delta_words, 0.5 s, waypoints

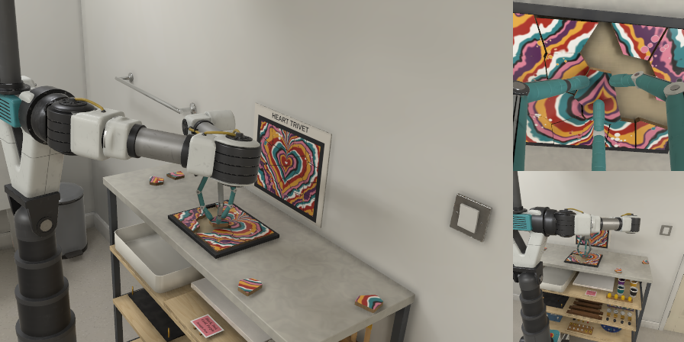R -74 746 1419, 0 100 1, -20 -1 98, 30, tips 0 -20 199, 19 11 200, -18 11 200. Base. Camera 792, 2 38 92, 100 -6 0

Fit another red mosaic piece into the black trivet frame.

R right 1 down 8 away 1 close 15t500511497i486492496m514492496 B500500500
